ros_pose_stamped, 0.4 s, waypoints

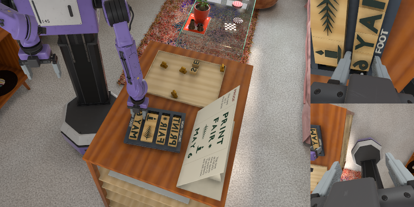R 489 -2 412, 0 0 -100, 0 -100 0, 94. L 435 336 37, 0 0 -100, -27 -96 0, 46. Base. Camera 1226 341 1156, -61 6 -79, 8 100 1
right_pose: {position: {x: 0.4895, y: -0.0019, z: 0.4119}, orientation: {x: -1.000, y: 0.001, z: 0.000, w: 0.000}}
right_gripper: {position: 0.0940}
left_pose: {position: {x: 0.4354, y: 0.3363, z: 0.0373}, orientation: {x: -0.990, y: 0.138, z: 0.001, w: 0.002}}
left_gripper: {position: 0.0459}
base: {forward: 0.0000, left: 0.0000, turn_left: 0.000}

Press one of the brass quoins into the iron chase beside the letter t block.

right_pose: {position: {x: 0.4893, y: -0.0008, z: 0.4120}, orientation: {x: -1.000, y: 0.001, z: 0.000, w: 0.000}}
left_pose: {position: {x: 0.4302, y: 0.3432, z: 0.0681}, orientation: {x: -0.988, y: 0.151, z: 0.000, w: 0.001}}
base: {forward: 0.0000, left: -0.0001, turn_left: 0.000}
